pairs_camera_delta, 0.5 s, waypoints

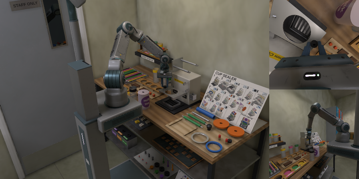R 232 -30 1948, 7 89 45, -97 -5 24, 26. Base. Camera 1785, -7 -89 -46

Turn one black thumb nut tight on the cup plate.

position x=+0 y=+0 z=+0 grip=+12 | base forward=+0 left=+0 turn_left=+0.0
